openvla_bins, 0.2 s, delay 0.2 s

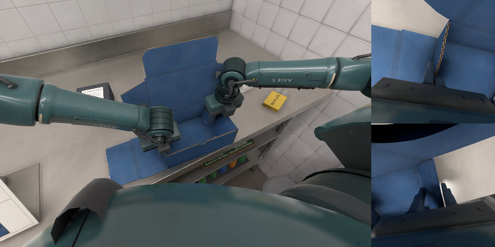R 112 -14 612, -4 54 84, 93 -30 23, 40. L -85 70 575, -13 34 93, 92 -31 25, 2. Base. Head -24 51. Camera 509, 0 -63 -78

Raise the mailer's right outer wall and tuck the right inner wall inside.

130 128 132 143 123 131 67 128 128 128 128 128 128 0 128 128 128 128 128
